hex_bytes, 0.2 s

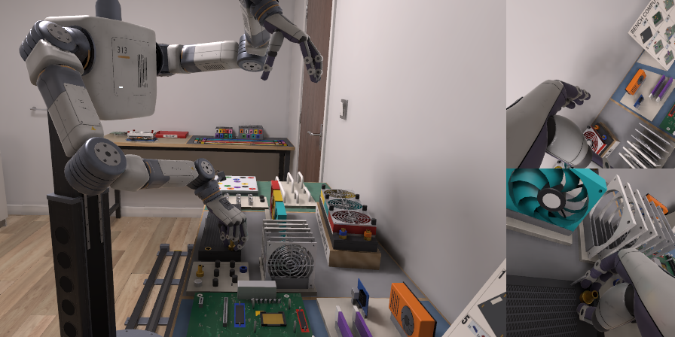R -45 453 1002, 0 100 0, 90 0 -43, 21, tips 15 29 124, 24 64 126, 6 65 125, -10 40 66, -21 39 59. L 82 -16 883, 0 100 0, -92 0 39, 96, tips 15 12 123, 21 -106 124, 4 -106 125, -13 -107 122, -28 -104 102. Base. Camera 1299, 1 22 97, 100 -3 0

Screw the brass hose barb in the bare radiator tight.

7E680080E7A78067FAE2F7F68177F78017E28028007F0801800800800800800800800800800800800800000800800800800800800800800800800800800800800800800800800
